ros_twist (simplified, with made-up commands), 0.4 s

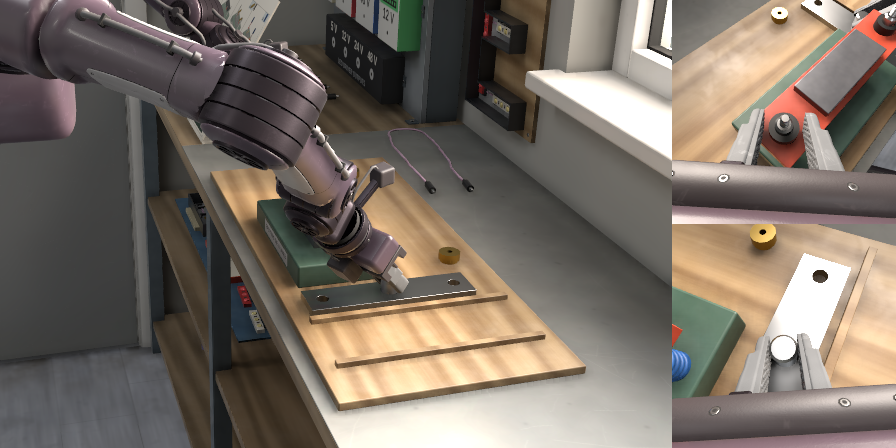R 531 -120 40, 60 32 -73, 47 -88 0, 24. L 479 148 118, 48 -57 -67, -77 -64 0, 35. Base. Camera 60 -1318 698, 28 87 -41, 95 -30 3

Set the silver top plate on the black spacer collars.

right_twist: {linear: {x: -0.001, y: 0.003, z: 0.093}, angular: {x: -0.01, y: -0.01, z: 0.03}}
right_gripper: {position: 0.000}
left_twist: {linear: {x: 0.012, y: 0.012, z: 0.094}, angular: {x: 0.06, y: 0.06, z: 0.11}}
left_gripper: {position: 0.045}
cmd_vel: {linear: {x: 0.000, y: 0.000}, angular: {z: 0.000}}
